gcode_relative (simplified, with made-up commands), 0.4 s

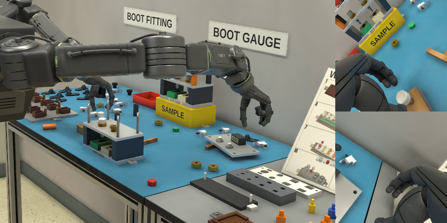R 682 -301 122, 0 0 -100, 98 -19 0, 42, tips 13 12 104, 20 66 106, 5 67 106, -8 34 55, -18 33 50. L 456 166 80, 0 0 -100, -100 -3 0, 36, tips 12 -15 105, 20 -64 105, 5 -64 105, -8 -34 56, -18 -33 50. Base. Camera -338 -1383 549, 54 80 -27, 83 -55 4

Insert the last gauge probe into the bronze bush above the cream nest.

T1 G91 G1 X0.0 Y0.0 Z0.0 A0.0 B0.0 C0.0 S42.5
T2 G91 G1 X-0.4 Y0.4 Z-14.2 A0.0 B0.0 C0.0 S24.4
T2 M100 (thumb) -0.1 -5.1 0.0
T2 M100 (index) 0.0 7.0 0.0
T2 M100 (middle) 0.0 6.0 0.0
